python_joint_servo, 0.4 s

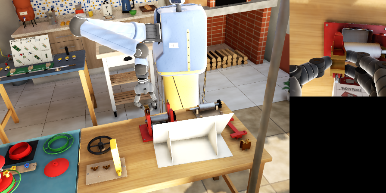R joints 120 45 -120 123 -72 13 60, 643 -246 200, 0 1 -100, -25 97 1, 22, tips 0 -22 175, 15 22 178, -15 22 177. Torso joints 657. Base. Camera 1887 -82 1039, -85 -11 -52, -7 99 -11
arm.servo_j([2.099, 0.783, -2.100, 2.138, -1.254, 0.235, 1.044])
arm.gripper.move(0.022)
arm.move_thumb(0.000, -0.022, 0.175)
arm.move_index(0.015, 0.022, 0.178)
arm.move_middle(-0.015, 0.022, 0.177)
torso.move(0.657)
base.move(0.000, 0.000, 0.000)

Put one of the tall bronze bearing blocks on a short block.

arm.servo_j([2.049, 0.780, -2.126, 2.137, -1.215, 0.173, 1.045])
arm.gripper.move(0.007)
arm.move_thumb(0.000, -0.001, 0.166)
arm.move_index(0.015, 0.004, 0.171)
arm.move_middle(-0.015, 0.006, 0.172)
